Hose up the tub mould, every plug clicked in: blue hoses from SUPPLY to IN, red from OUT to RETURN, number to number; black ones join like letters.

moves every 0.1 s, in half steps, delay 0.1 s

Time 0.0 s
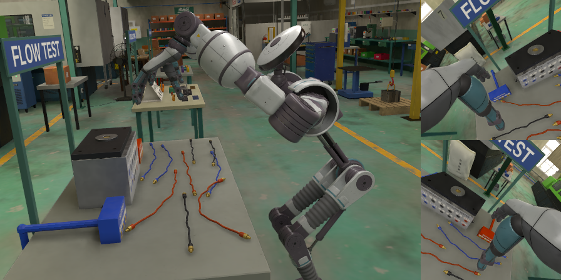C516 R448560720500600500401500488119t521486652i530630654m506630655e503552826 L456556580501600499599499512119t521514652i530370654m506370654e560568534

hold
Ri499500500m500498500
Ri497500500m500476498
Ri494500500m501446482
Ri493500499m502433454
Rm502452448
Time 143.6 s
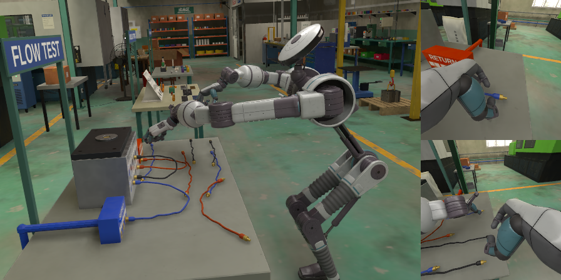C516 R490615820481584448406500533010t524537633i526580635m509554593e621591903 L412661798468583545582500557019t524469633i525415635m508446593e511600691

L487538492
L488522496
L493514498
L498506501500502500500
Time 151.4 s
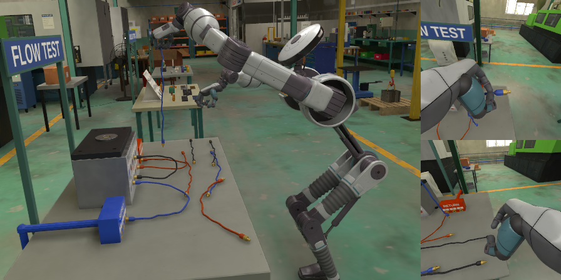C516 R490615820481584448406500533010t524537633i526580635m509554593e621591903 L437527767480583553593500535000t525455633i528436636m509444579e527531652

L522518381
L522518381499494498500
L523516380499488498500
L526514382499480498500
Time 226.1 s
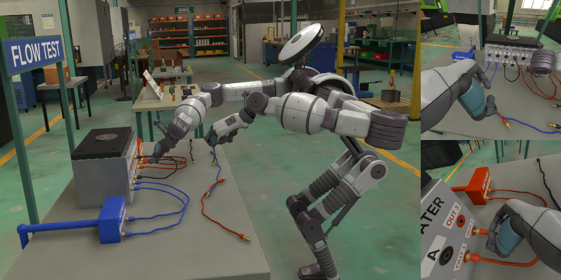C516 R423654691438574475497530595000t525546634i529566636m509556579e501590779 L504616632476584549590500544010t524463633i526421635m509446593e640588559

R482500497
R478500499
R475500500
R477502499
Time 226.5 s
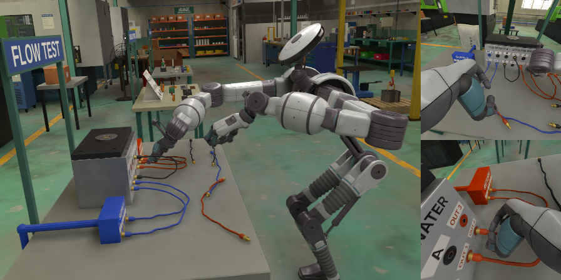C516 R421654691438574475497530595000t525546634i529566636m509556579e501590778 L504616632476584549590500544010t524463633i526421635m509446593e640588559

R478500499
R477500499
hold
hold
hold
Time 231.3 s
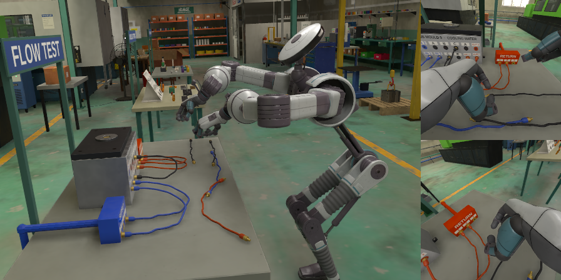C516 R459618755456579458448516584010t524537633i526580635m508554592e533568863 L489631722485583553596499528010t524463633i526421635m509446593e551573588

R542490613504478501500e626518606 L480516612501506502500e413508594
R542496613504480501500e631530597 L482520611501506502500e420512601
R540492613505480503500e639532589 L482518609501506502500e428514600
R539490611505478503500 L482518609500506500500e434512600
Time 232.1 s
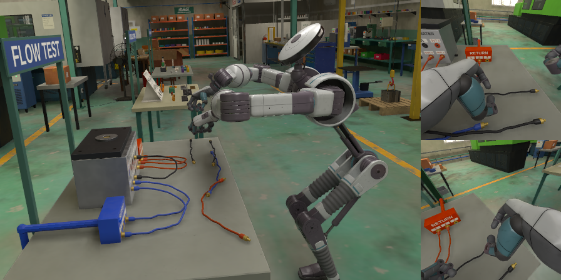C516 R477615803467582452424507565010t524537633i526580635m508554592e594582900 L482640769490583554598500519010t524463633i526421635m509446593e519578633

R540492613503478503500 L480520612501506502500e463516603
R541490611503478503500 L479522608502506499500e470516605
R541492611503478503500e621542504 L478524606502506499500e475518601
R537492606504480505500e605538499 L479530595e481524589
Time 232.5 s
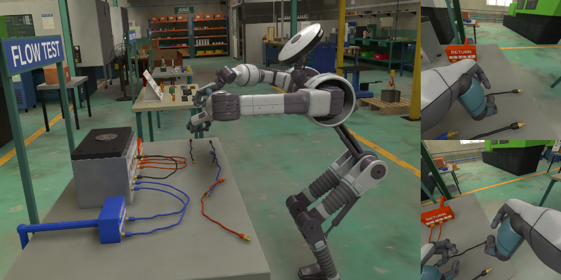C516 R486613825473582450415504552010t524537633i526580635m508554592e621590903 L478644792493583555599499515010t524463633i526421635m509446593e512581654

R533494594503482503500e587534496 L477540582501504502500
R527494573503486503500e561524494 L473540559
R518496549503490501500 L472540537
R511500528503494501500 L478532516
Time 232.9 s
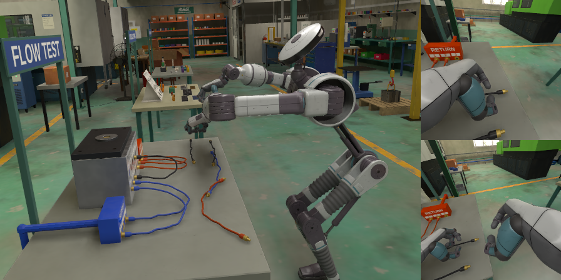C516 R492612842476583449410501543010t524537633i526580635m508554592e633595903 L475650807494583555599499512010t524463633i526421635m509446593e511585666

L484522503
R501500502 L494512500
hold
hold
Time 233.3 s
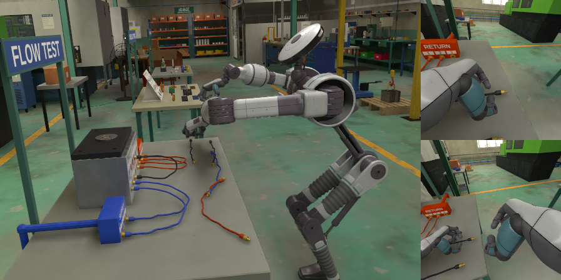C516 R493612845477583449409500541010t524537633i526580635m508554592e635596902 L471655809493583555599500512010t524463633i526421635m509446593e510589668

hold
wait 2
L494508502500504500500
L491518505500508500500
L485532507500510500500
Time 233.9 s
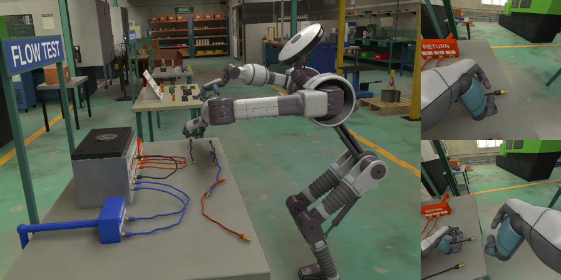C516 R493612845477583450409500541010t524537633i526580635m508554592e635596902 L470657809495583555600500510010t524463633i526421635m509446593e510590668

L482540510500512500500
L480540509500510500500
L483534506
L488522502
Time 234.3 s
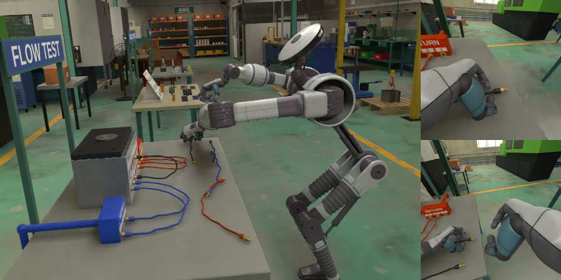C516 R493612845477583450409500541010t524537633i526580635m508554592e635596902 L467664811498583555600500504010t524463633i526421635m509446593e510594669

L492514503
hold
hold
hold
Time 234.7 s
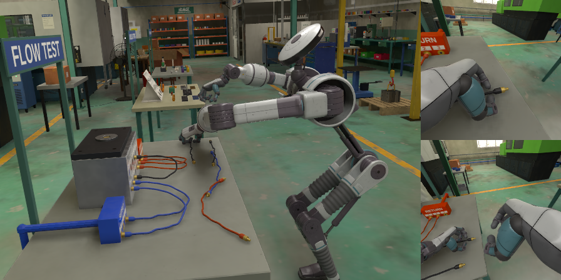C516 R493612845477583450409500541010t524537633i526580635m508554592e635596902 L466666811498583556600500504010t524463633i526421635m509446593e511596670

Lt500499500i500502500
L500502500t500496500i501505500
hold
L500502500t500496500i501505500
Lt500497500i501505500
Lt500497500i500505500
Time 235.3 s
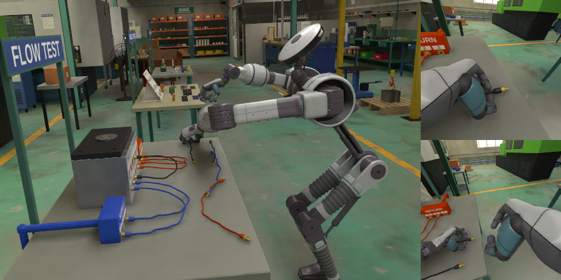C516 R493612845477583449409500541010t524537633i526580635m508554592e635596902 L466666811498583556600500504003t524459633i527426635m509446593e511596670

Lt500497500i500505500
Lt499496500i500505500
Lt500496500i501505500
Lt500496500i501505499
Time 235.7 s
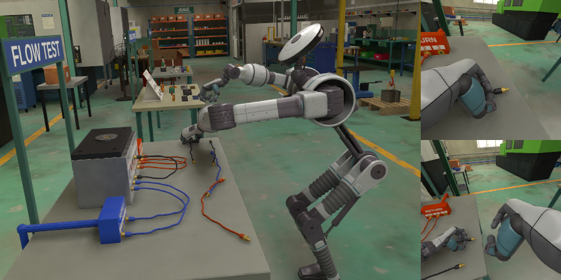C516 R493612845477583449409500541010t524537633i526580635m508554592e635596902 L466666811498583556600500504000t525457634i527432636m509446593e511596670

Lt499499499i500501499
Lt500493496i501507496m500500498
Lt501487493i502512492m500501496
Lt502483491i504516490
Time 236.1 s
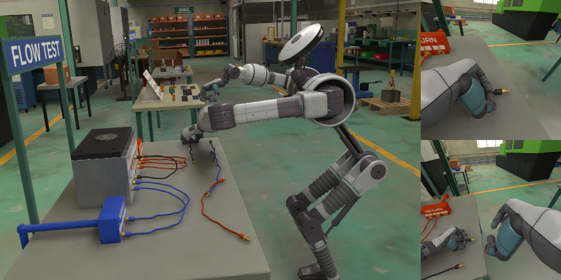C516 R493612845477583450409500541010t524537633i526580635m508554592e635596902 L466666811498583556600500504000t525456633i527433636m509446592e511596670

Lm500500496
L500498500t500489495i502511494m500500496
L500490500t500493497i502507496m500500496
L500480500m500500496
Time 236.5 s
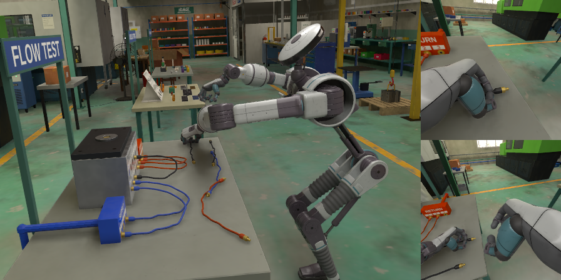C516 R493612845477583449409500541010t524537633i526580635m508554592e635596902 L466666811498583556600500504000t525454633i528434635m509446586e511596670

L500466500m500500496
L500454500m500500496e499464496
L500448500m500500496e499458496
L500452500500502500500m500499497
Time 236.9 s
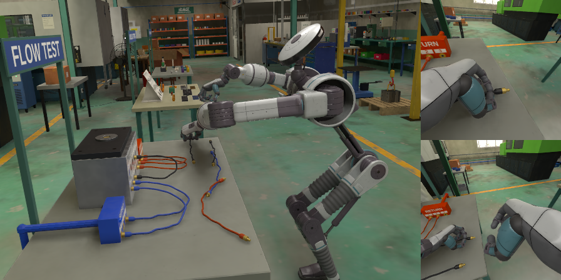C516 R493612845477583449409500541010t524537633i526580635m508554592e635596902 L466659811498583556600500504000t526454633i529434636m509446581e510590669

L502464499
L500476500m500498499
hold
L500496500
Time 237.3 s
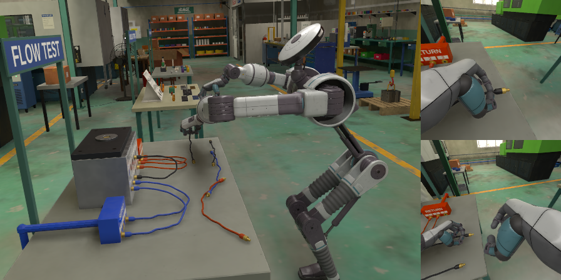C516 R493612845477583449409500541010t524537633i526580635m508554592e635596902 L466653811498583556600500503000t526454633i529434636m509445579e510586669

hold
hold
hold
L498488494500496500500
L497474486500492500500
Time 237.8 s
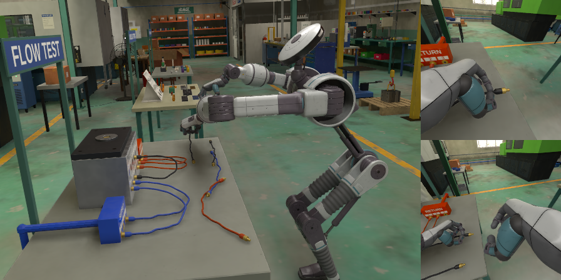C516 R493612845477583449409500541010t524537633i526580635m508554592e635596902 L466652811498583556600500503000t526454633i529434636m509444579e510586668

L497452473499484498500
L496436463499478498500
L496416451499472498500i500508495
L494406443499468498500t500490496i501510495
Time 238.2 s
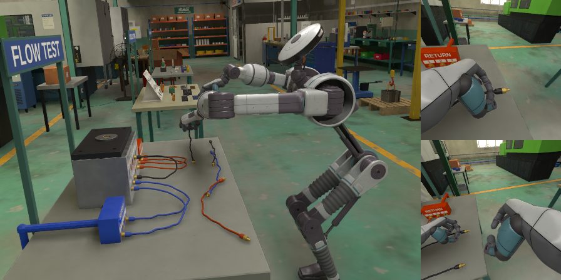C516 R493612845477583449409500541010t524537633i526580635m508554592e635596902 L465642805492583555599499515000t526454633i529434636m509444579e511579665

L493410435499466496500t500489495i501511494e510438472
L491422427499466496500t501487494i503513493e511440471
L489444415499466496500t501486492i503514491
L489464403499466496500t501484491i503516490
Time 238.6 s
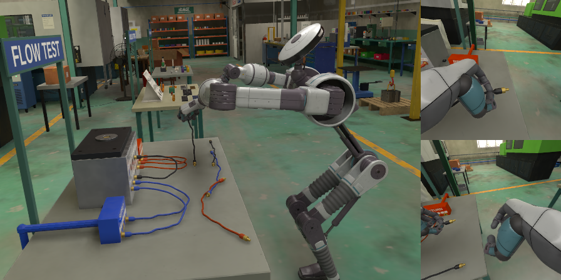C516 R493612845477583449409500541010t524537633i526580635m508554592e636596902 L463625792482583553593497537000t525454633i528434636m509444579e513568658

L485484391499466496500
L483496386499466498500
L482502382501466497500
L484502381501464496500
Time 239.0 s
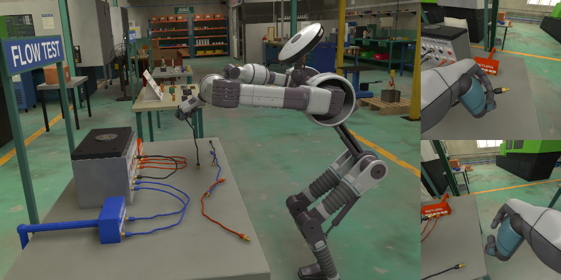C516 R493612845477583449409500541010t524537633i526580635m508554592e636596902 L460622770471583548582495558000t526454633i529434636m509444579e516567645

L484502381501464496500e522494438
L484502383499464496500
L482502384499466498500
L482500384499466498500
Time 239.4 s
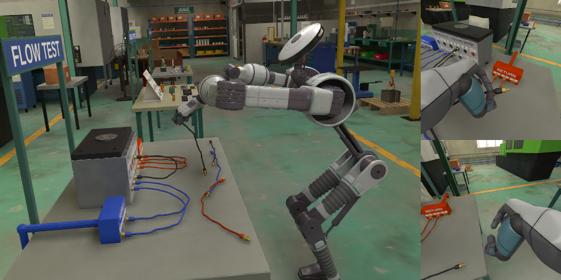C516 R493612845477583449409500541010t524537633i526580635m508554592e636596902 L456622746462583541565492575000t526454633i529434636m509444579e521567632

L482502382501466497500
L482500384501464497500
L482500384501464497500e527498449
L483500386501466497500t501486492i502514491e528494451
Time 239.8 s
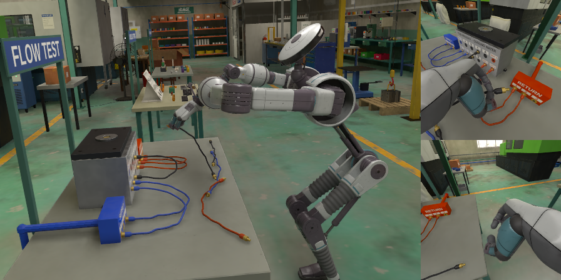C516 R493612845477583449409500541010t524537633i526580635m508554592e636596902 L452622723455583533546490588000t526454633i529435636m509444579e526568621

L483500386501466497500t501486493i502513492
L483502386501466497500t501488494i502512493m500500499
L483504386501464497500t501487493
L482508388501466497500t501488494
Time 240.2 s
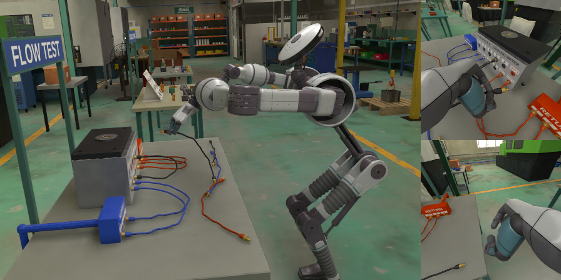C516 R493612845477583449409500541010t524537633i526580635m508554592e636596902 L448622699449583523524488596000t525454633i528434636m509444578e532569611

L484518394502466499500t500490495i502510494
L484532400502466499500t500493497i501508496
L484552408502466499500t500492496i502508495
L481568418502468499500e506528487
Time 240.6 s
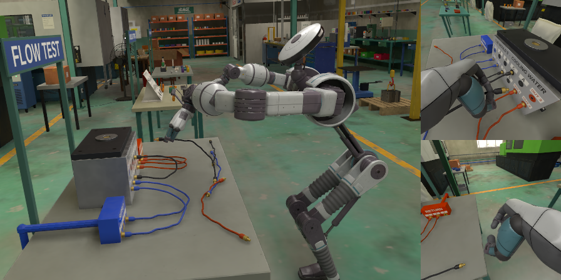C516 R493612845477583449409500541010t524537633i526580635m508554592e636596902 L445625680446583513504486599000t525454633i528434636m509444578e536572605

L478578434500474500500m500500501e497534499
L471580451500480500500i501509495e493538504
L465580470500488500500t500490495i501510494
L461576484500494500500t500492496i501508495
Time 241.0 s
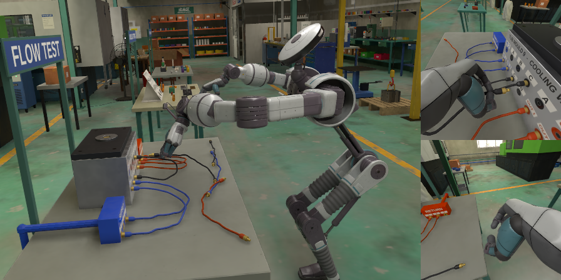C516 R493612845477583450409500541010t524537633i526580635m508554592e636596902 L439642665445584504484485598000t525454633i528434636m509444579e535581604

L461562492t500491496
L466548494t500490495i502510494
L478530497t501488494i503511493
L487518498t501487493i503513492
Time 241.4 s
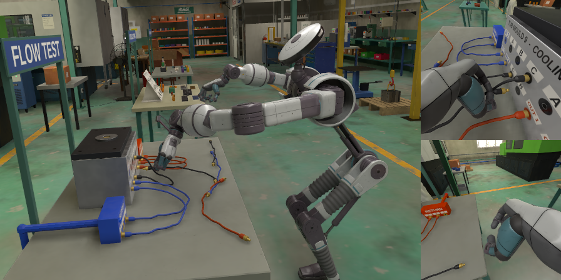C516 R493612845477583450409500541010t524537633i526580635m508554592e635596902 L432653663445584503482486597000t525454633i528435636m509444579e532586608

L493508498t501485492i501514491
Lt499483491i497514491
Li502515491
hold
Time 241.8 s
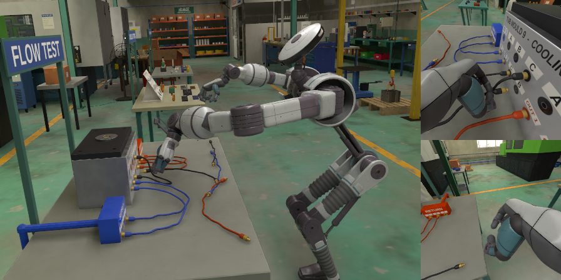C516 R493612845477583449409500541010t524537633i526580635m508554592e636596902 L431654663445583502483486597000t525454633i528435635m509444579e532586608

hold
L493504498501502504500
L486504496501506508500
L479506494499510511500
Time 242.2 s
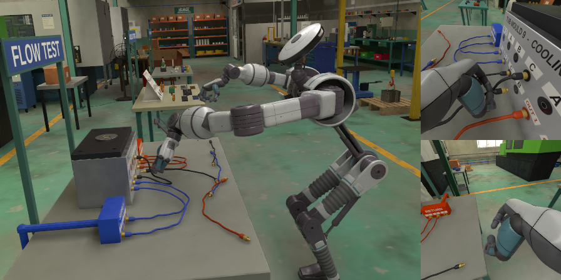C516 R493612845477583449409500541010t524537633i526580635m508554592e636596902 L430654663444582503483485598000t525454633i528435635m509444579e533586608

L475506494499512511500
L475504496501508508500
L480502496501504504500
L485500499
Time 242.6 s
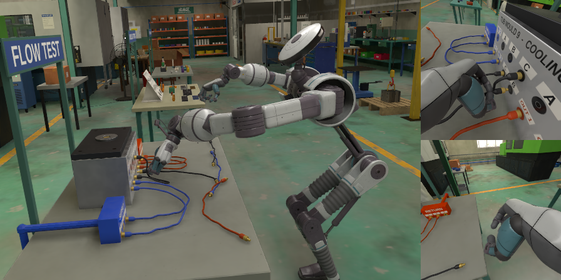C516 R493612845477583449409500541010t524537633i526580635m508554592e636596902 L426655662439579506490485598000t525454633i528435635m509444579e533587607

L489500497
hold
hold
L496502499
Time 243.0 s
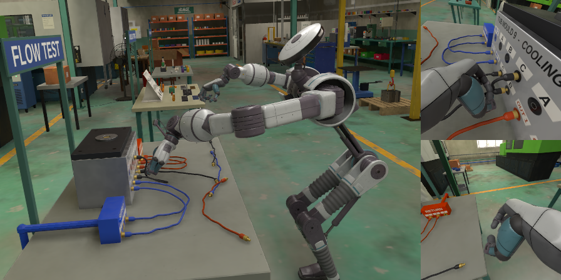C516 R493612845477583449409500541010t524537633i526580635m508554592e636596902 L424655662439579506491485598000t525454633i528435635m509444579e533587607

hold
hold
L493502498
L489504497
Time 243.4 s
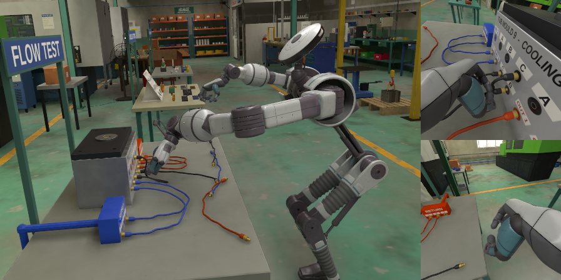C516 R493612845477583449409500541010t524537633i526580635m508554592e635596902 L424655662439579506491485598000t525454633i528435635m509444579e533587607

L484504497
L480504496
L478502497
L473502496
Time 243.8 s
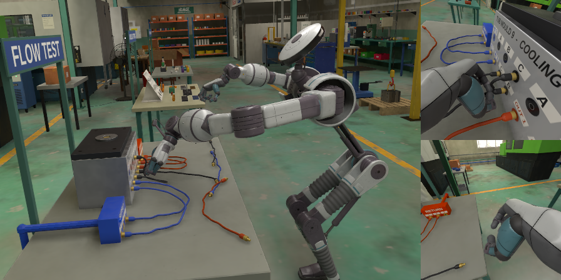C516 R493611845477583449409500541010t524537633i526580635m508554592e635596902 L423655662439579506491485598000t525454633i528435635m509444579e532587608

L473504496
L476504497
hold
hold
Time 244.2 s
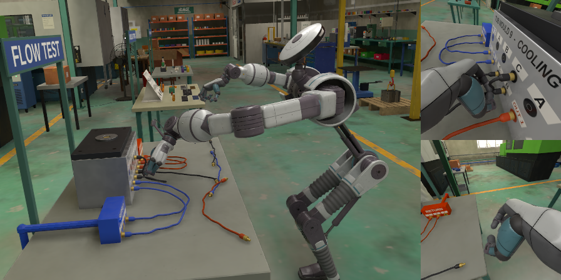C516 R494611845477583449409499541010t524537633i526580635m508554592e636596902 L422655662438579506491485598000t525454633i528435635m509444579e532588609

hold
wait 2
L484502497
L491502499
L499502498
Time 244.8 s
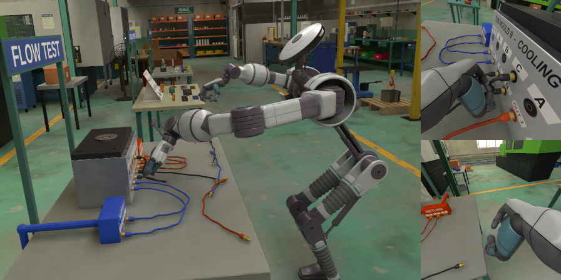C516 R493611845477583449409500541010t524537633i526580635m508554592e636596902 L422655662438578506491485598000t524454633i528435635m509444579e532588609

L504502501
L504502501
hold
hold
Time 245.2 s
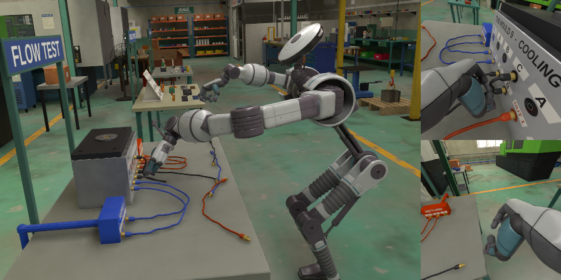C516 R493612845477583449409500541010t524537633i526580635m508554592e635596902 L422655662438579506491485598000t525454633i528435635m509444579e532588608

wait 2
Lt502486493i503512492m500500501
L500502500t501495496i501502496m500501506
Lt500505499i499490499m500500507
L502500499t500509500i498486500m500502510
L508494497t499509500i498486501m499501509
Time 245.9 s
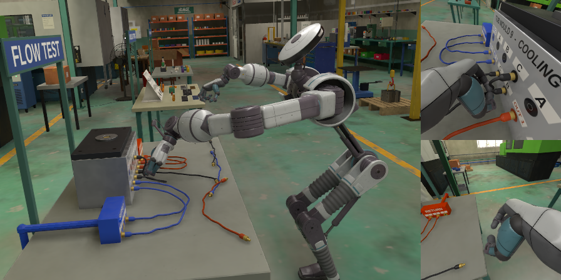C516 R493612845477583449409500541010t524537633i526580635m508554592e636596902 L422655662439579506491485598000t525457633i528431633m509445585e532588608

L511486496500502500500t499506501i498487502e506484492
L522472495500504500500t500502500i499490502
L532456494500510500500i499493502
L543440490499518498500t500499500
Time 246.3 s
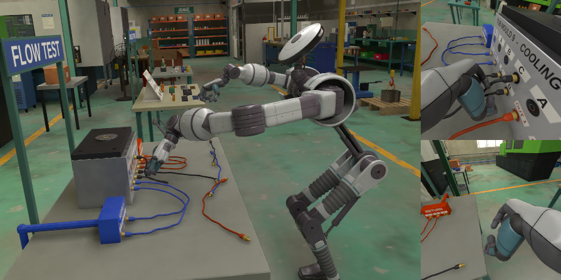C516 R493612845477583449409500541010t524537633i526580635m508554592e636596902 L425652661439579507492485599012t524464633i526417635m508446593e535584604

L551428489497526499500
L557418487496534499500i500501500
L559418487496538499500i500504500
L561420486495540497500i501505499
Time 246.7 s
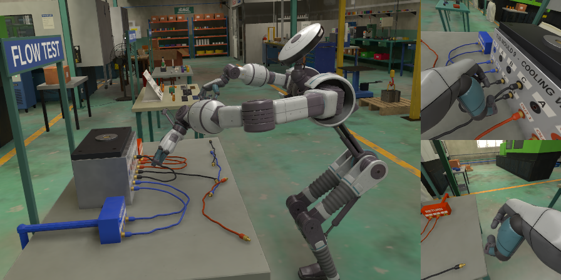C516 R493612845477583449409500541010t524537633i526580635m508554592e636596902 L434640660441579515508487599013t524463633i525415636m508446593e543579595

L563428485495540497500e585466432
L568444484496542499500i500503499e591476432
L575458479497542499500e602490432
L583478477497542499500i500501500e610502432
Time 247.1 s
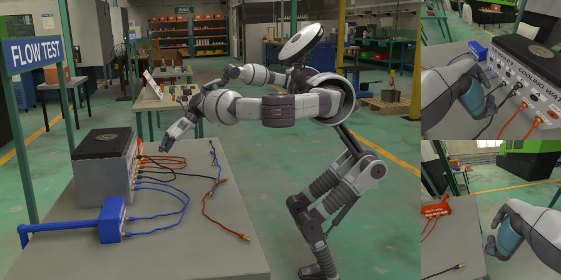C516 R493612845477583449409500541010t524537633i526580635m508554592e636595902 L449624657448581529538491592010t524463633i526420635m508446593e565572578

L589488475496540499500
L593496475496540501500
L595498475496540501500
L595498475496542501500
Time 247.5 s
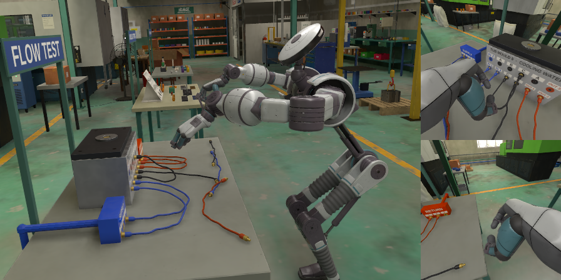C516 R493612845477583449409500541010t524537633i526580635m508554592e636596902 L464622653456582538559494581009t524463633i526420635m508446593e582574569

L594496477496542501500
L593490475498540501500
L592486478498540501500
L582482479499538503500
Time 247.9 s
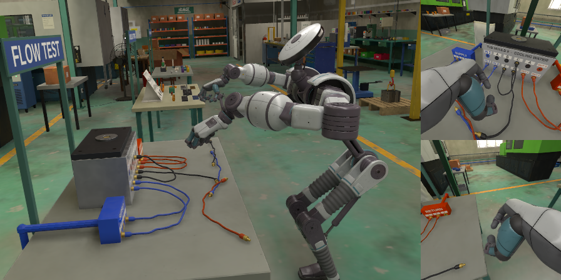C516 R493612845477583449409500541010t524537633i526580635m508554592e636596902 L486621647468583546580498559009t524463633i526420635m508446593e614581559

L568482484499532503500
L549484488498524501500
L531490492500516500500
L516496497
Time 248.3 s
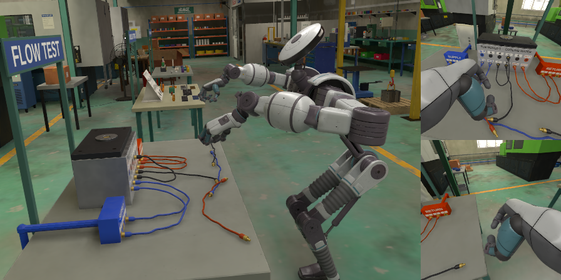C516 R493612845477583449409500541010t524537633i526580635m508554592e636596902 L499617644476583550591500542009t524463633i526420635m508446593e629584558

L506500498
hold
hold
hold
hold
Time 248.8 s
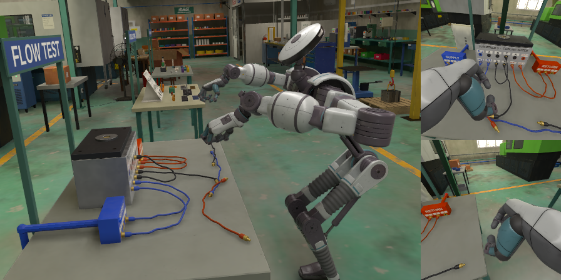C516 R493612845477583449409500541010t524537633i526580635m508554592e635596902 L500617644478583551591500540009t524463633i526420635m508446593e630585558

B500502499
B500505499
B499509498
B499513497
B498517496
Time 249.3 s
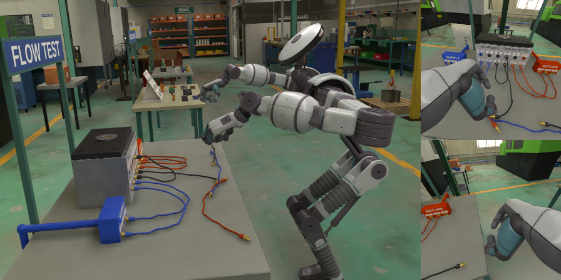C516 R494612843477583449409500541010t524537633i526580635m508554592e637596899 L500617642478583551592500540009t524463633i526420635m508446593e630585555

B498521495
B498524494
B498527493
B498530493
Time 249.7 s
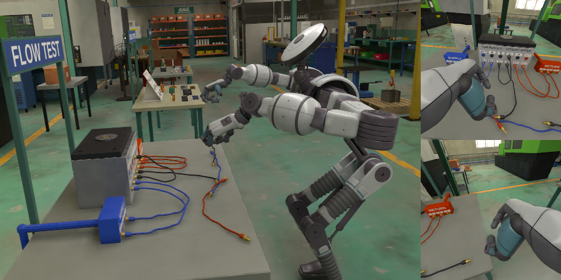C516 R497612837476583450410500543010t524537633i526580635m508554592e641596890 L500617635479583551592500538009t524463633i526420635m508446593e628585546

B497532492
B497535491
B497537491
B497539491
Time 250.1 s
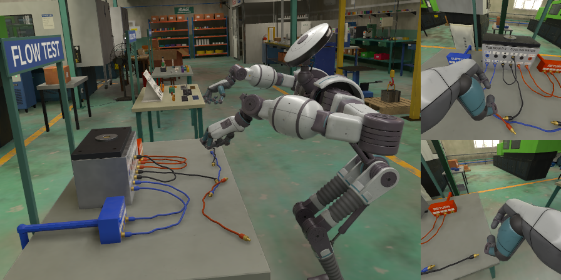C516 R502612827475583450411500545010t524537633i526580635m508554592e647596877 L501617625480583552593500536009t524463633i526420635m508446593e626585533

B497540490
B497541489
B497542489
B497543490
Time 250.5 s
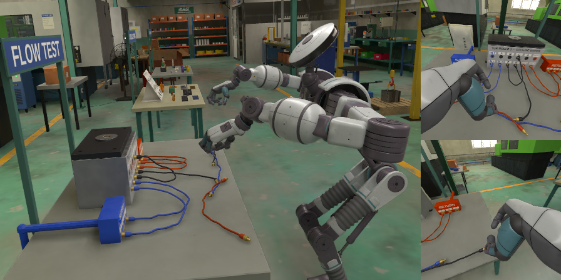C516 R507612814473583451412500548010t524537633i526580635m508554592e654596861 L500617613481583553594500534009t524463633i526420635m508446593e623585518

B497543490
B496542490
B496541490
B497540490
